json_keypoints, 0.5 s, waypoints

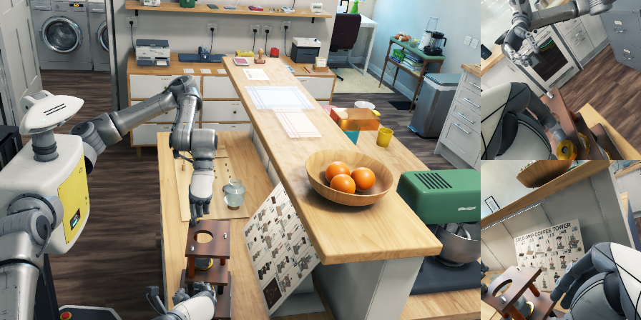R 524 -360 1090, -29 82 -50, 94 33 0, 19, tips 16 33 134, 25 69 135, 6 68 135, -11 69 131. L 507 -58 1077, -1 2 -100, -7 100 2, 16, tips 15 -29 134, 17 -73 135, 7 -49 67, -11 -46 60. Base. Camera 591 -1080 1888, 3 86 -50, 100 1 8
{"right": {"points": [558.3, -458.6, 1149.9, 505.4, -366.6, 1090.5, 542.4, -353.7, 1090.4], "thumb": [15.7, 33.1, 134.1], "index": [24.8, 68.6, 135.5], "middle": [6.5, 68.2, 134.9], "ring": [-11.3, 69.3, 131.4]}, "left": {"points": [507.6, -60.0, 1197.1, 505.4, -40.1, 1077.4, 507.9, -76.0, 1076.8], "thumb": [15.0, -28.6, 134.0], "index": [17.2, -72.8, 135.5], "middle": [7.2, -48.8, 67.4], "ring": [-10.7, -46.3, 60.0]}, "base": [0.0, 0.0, 0.000]}

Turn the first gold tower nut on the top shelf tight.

{"right": {"points": [558.5, -459.0, 1149.7, 505.7, -367.0, 1090.2, 542.8, -354.1, 1090.1], "thumb": [16.0, 32.8, 134.2], "index": [24.6, 68.5, 135.7], "middle": [6.5, 68.4, 135.0], "ring": [-11.3, 69.4, 131.4]}, "left": {"points": [505.9, -59.4, 1197.5, 490.1, -50.1, 1077.6, 521.4, -68.5, 1077.5], "thumb": [15.2, -28.2, 134.1], "index": [16.7, -73.2, 135.4], "middle": [7.2, -47.0, 76.2], "ring": [-10.7, -44.0, 68.3]}}
